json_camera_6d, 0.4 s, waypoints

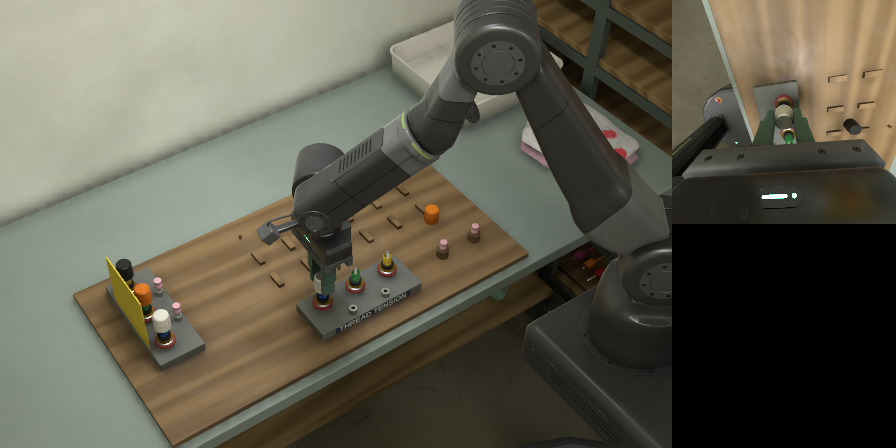R -22 89 1642, 0 71 70, -51 -60 61, 25. Base. Camera 2091, 0 -71 -70
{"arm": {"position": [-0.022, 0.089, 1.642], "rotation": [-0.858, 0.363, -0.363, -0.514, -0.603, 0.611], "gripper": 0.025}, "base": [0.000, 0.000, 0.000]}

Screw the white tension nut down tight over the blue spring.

{"arm": {"position": [-0.021, 0.089, 1.642], "rotation": [-0.989, 0.107, -0.102, -0.148, -0.695, 0.703], "gripper": 0.015}, "base": [0.000, 0.000, 0.000]}
